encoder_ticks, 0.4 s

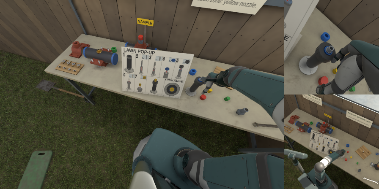R joints -7 -4 131 20 0, 471 67 148, -8 -1 -100, 99 13 -8, 44, tips 15 6 124, 14 86 125, 6 43 74. Torso joints 545. Base. Camera -4 207 658, 41 25 -88, 53 -85 0
1966,2003,3540,2281,2045,44,15,6,124,14,86,125,6,43,74,545,0,0,2048

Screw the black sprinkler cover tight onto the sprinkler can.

1974,2045,3511,2225,1895,44,15,5,124,15,87,126,6,43,74,545,0,0,2048
